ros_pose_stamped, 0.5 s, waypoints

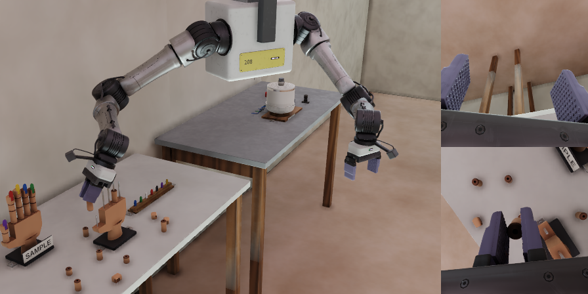R 266 -756 1006, 4 -53 -85, -100 -7 -1, 17. L 576 52 1013, 0 0 -100, 0 -100 0, 94. Camera 1620 -1139 1719, -79 49 -38, 53 85 0
right_pose: {position: {x: 0.2657, y: -0.7560, z: 1.0056}, orientation: {x: 0.702, y: -0.656, z: 0.204, w: 0.187}}
right_gripper: {position: 0.0173}
left_pose: {position: {x: 0.5759, y: 0.0525, z: 1.0131}, orientation: {x: 1.000, y: 0.000, z: 0.000, w: 0.001}}
left_gripper: {position: 0.0940}

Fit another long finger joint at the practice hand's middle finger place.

right_pose: {position: {x: 0.2024, y: -0.6862, z: 1.0554}, orientation: {x: 0.819, y: -0.503, z: 0.237, w: 0.142}}
right_gripper: {position: 0.0000}
left_pose: {position: {x: 0.5758, y: 0.0529, z: 1.0130}, orientation: {x: 1.000, y: 0.001, z: 0.000, w: 0.000}}
